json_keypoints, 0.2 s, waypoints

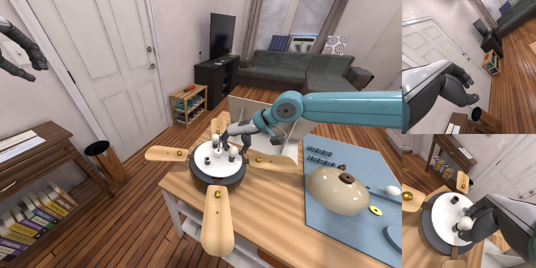R 519 -120 192, -1 1 -100, 49 87 0, 37, tips 15 21 124, 21 73 126, 4 72 125. L 507 388 466, 34 1 -94, -94 -5 -34, 26, tips 15 -26 124, 21 -68 125, 5 -68 125. Base. Head 0 39. Camera 173 0 546, 78 0 -63, 0 -100 0
{"right": {"points": [519.2, -121.1, 312.2, 504.6, -144.7, 192.1, 532.6, -95.4, 192.4], "thumb": [14.7, 20.6, 124.2], "index": [20.9, 72.6, 125.7], "middle": [4.4, 72.1, 125.5]}, "left": {"points": [465.9, 386.9, 578.8, 485.3, 387.1, 458.1, 528.8, 389.4, 474.0], "thumb": [15.1, -26.3, 124.2], "index": [21.4, -67.6, 125.0], "middle": [4.6, -67.9, 125.3]}, "base": [0.0, 0.0, 0.000], "head": [0.000, 0.681]}

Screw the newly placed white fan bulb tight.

{"right": {"points": [518.6, -120.9, 312.6, 504.4, -144.1, 192.5, 531.9, -95.9, 192.7], "thumb": [14.8, 21.3, 124.2], "index": [20.9, 70.6, 125.7], "middle": [4.4, 71.1, 125.5]}, "left": {"points": [465.7, 386.9, 578.9, 485.2, 387.1, 458.2, 528.5, 389.4, 474.1], "thumb": [14.9, -26.1, 124.2], "index": [21.4, -68.2, 125.0], "middle": [4.5, -67.4, 125.2]}, "head": [-0.001, 0.682]}
